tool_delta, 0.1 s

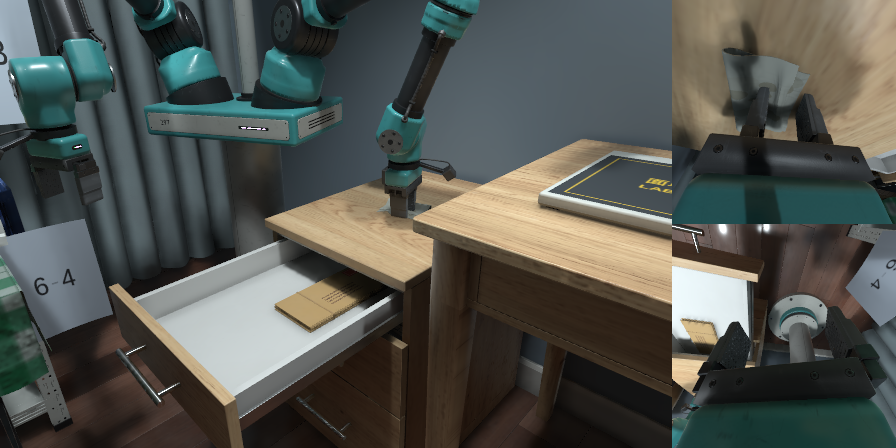R -485 260 775, 0 100 0, -91 0 42, 94. L 144 394 986, 2 100 4, -51 4 -86, 36. Camera 1011, -1 40 92, 100 3 0

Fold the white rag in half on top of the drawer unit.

L500504493500500500506
